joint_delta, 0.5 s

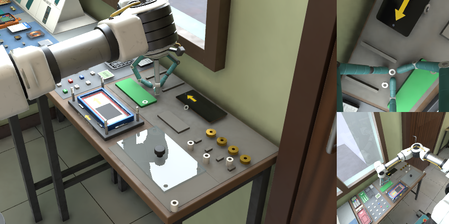R joints 103 2 -110 80 100 -72 -110, 623 116 -19, 0 0 -100, -100 -10 0, 21, tips 0 -17 167, 15 8 168, -14 8 168. Torso joints 264. Base. Camera 42 -926 782, 42 69 -59, 86 -51 1

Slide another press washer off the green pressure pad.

R540554492610505512608501t500500501i501500500m499500500 B500500500
